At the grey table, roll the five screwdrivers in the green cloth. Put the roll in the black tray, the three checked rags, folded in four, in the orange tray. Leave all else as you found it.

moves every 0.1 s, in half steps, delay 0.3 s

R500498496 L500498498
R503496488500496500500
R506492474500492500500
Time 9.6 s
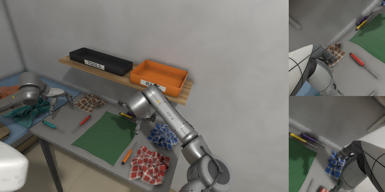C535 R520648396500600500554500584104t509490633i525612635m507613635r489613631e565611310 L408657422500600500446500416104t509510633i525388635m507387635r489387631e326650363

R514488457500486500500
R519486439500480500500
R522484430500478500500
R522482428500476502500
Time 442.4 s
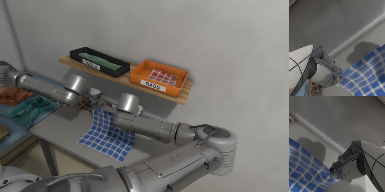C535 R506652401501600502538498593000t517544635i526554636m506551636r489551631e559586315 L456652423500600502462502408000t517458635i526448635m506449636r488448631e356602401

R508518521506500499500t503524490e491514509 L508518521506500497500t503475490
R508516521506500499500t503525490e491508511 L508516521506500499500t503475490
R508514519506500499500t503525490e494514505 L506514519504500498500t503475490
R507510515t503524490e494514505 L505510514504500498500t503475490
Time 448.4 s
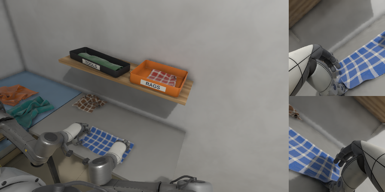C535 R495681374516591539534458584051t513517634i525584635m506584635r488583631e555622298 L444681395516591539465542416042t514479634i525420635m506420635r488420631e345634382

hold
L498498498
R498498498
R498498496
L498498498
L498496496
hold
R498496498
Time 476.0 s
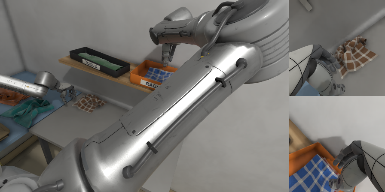C535 R535572424504600509512491599040t514523634i525579636m506579635r489580631e543512305 L404668456502600505461505408042t514478634i525420635m506420635r488420631e318590390

R470494453496498502500e498484478
R468494453496498502500e498486478
R466498453494500501500
R466498451494500501500
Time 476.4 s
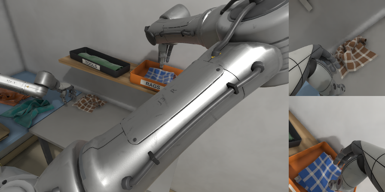C535 R530570416503600507511493599042t514522634i525580636m506580635r489581631e544509299 L404668456502600505461505408042t514478634i525420635m506420635r488420631e318590390

R462500451496498502500
R462504453496498502500
R460508452496498504500
R456512454496498504500e497490488
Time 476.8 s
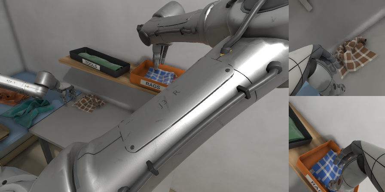C535 R522570406502600504511496599042t514522634i525580636m506580635r489581631e544506293 L404668456502600505461505408042t514478634i525420635m506420635r488420631e318590390

R456514456496498502500e495488492
R453518458496498502500e494492495
R453524462496498502500e494496501
R453528466496498502500
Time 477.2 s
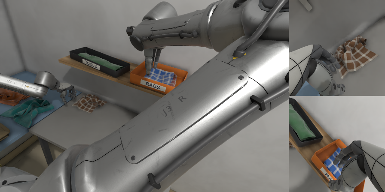C535 R513572397501600501509499600042t514522634i525580636m506580635r489581631e544504289 L404668456502600505461505408042t514478634i525420635m506420635r488420631e318590390

R450534470496498502500
R452540476496498502500
R451546482498496502500
R451548486498496502500
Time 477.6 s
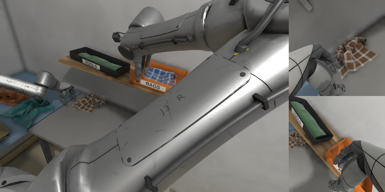C535 R503577390500600499508501600042t514522634i525580636m506580635r489581631e543503289 L404668456502600505461505408042t514478634i525420635m506420635r488420631e318590390

R451554492500494502500
R450558496502494500500e491518551
R450562500502494500500e491524559
R449564504502492500500e492530566
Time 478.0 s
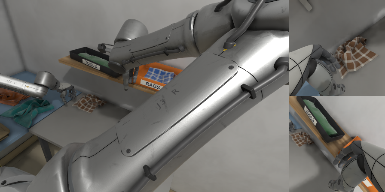C535 R493587387500600497506503600042t514522634i525580636m506580635r489581631e542505295 L404668456502600505461505408042t514478634i525420635m506420635r488420631e318590390

R451566510502492500500
R451568512502494500500
R451572514502494502500
R450572516502494502500
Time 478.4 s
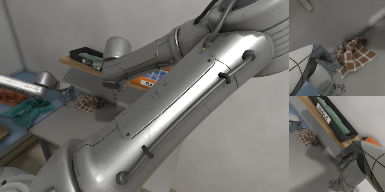C535 R483600388500600498501502600042t514522634i525580636m506580635r489581631e540511308 L404668456502600505461505408042t514478634i525420635m506420635r488420631e318590390

R450572518502494500500e479558574
R450572518502494500500e474560572
R450570520502492500500e474564568
R452570522502492500500e474568564
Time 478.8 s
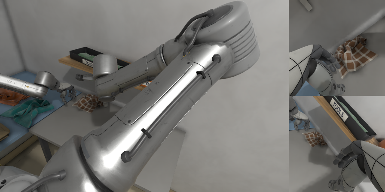C535 R472615392500600499497501600042t514522634i525580636m506580635r489581631e537522324 L404668456502600505461505408042t514478634i525420635m506420635r488420631e318590390

R454570524504494500500e471570562
R454568526504494500500e467572557
R455566530504494500500e467568551
R457564532502494500500
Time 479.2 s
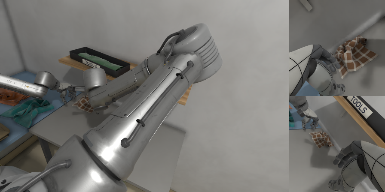C535 R461632398501600500491501600042t514522634i525580636m506580635r489581631e531534337 L404668456502600505461505408042t514478634i525420635m506420635r488420631e318590390

R461562533502494500500
R463558535502494500500
R467556537504494500500 L502500500502500500500
R468554539504494500500e461554529 L504502504502502498500
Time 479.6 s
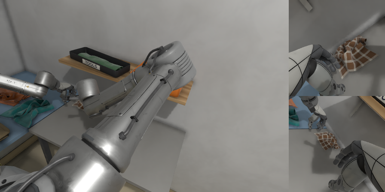C535 R452644404502600500487500599042t514522634i525580636m506580635r489581631e523547347 L404668456502600505461505408042t514478634i525420635m506420635r488420631e318590390

R472550542504492500500e462550525 L505504510504504498500
R474546544502492500500 L505504514504504498500
R476542544502494500500 L505506516504506498500
R480538546502494500500 L505506516506506497500
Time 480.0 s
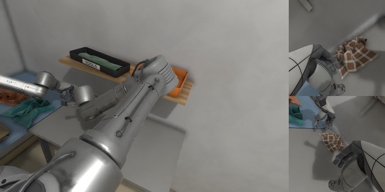C535 R445656412502600502483499598042t514522634i525580636m506580635r489581631e515558353 L404669457502600506461506408042t514478634i525420635m506420635r488420631e318591390

R482532549502494500500 L505506516506506497500
R484526545 L505506514506504499500
R491514529502498502500 L503504508
hold
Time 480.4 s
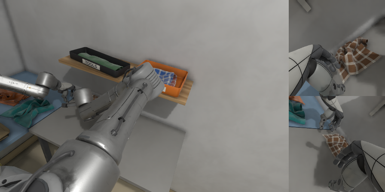C535 R440666422502600502478499597042t514522634i525580636m506580635r489581631e508567357 L405671461504599509457510410042t514478634i525420635m506420635r488420631e319593390

hold
R502496496502500500500
hold
R500500502 L500498500500502498500
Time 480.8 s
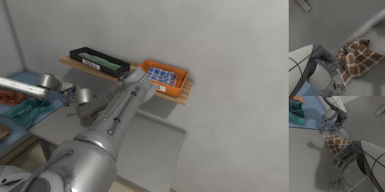C535 R438668427501600502476498597042t514522634i525580636m506580635r489581631e506570358 L405672463505599511456512411042t514478634i525420635m506420635r488420631e320595390

R496508518500498500500 L503502506502504498500
R491516535500496500500 L505506512504504498500
R490518547500494500500e453520512 L505508516504504498500
R490516549500494502500e451520510 L505506516504504496500e514508505
